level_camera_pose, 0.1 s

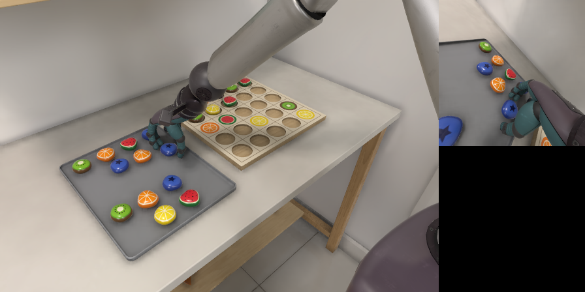R -125 487 601, 0 100 0, -84 0 54, 56, tips 15 11 125, 24 82 125, 6 82 125, -10 40 66, -22 39 60. Camera 1256, 0 62 78, 100 0 0
R469622400500600500416500554056t500500500i500500500m500500500r500500500l500500500

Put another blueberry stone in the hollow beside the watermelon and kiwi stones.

R469622400500600500416500554048t500506500i500494500m500494500
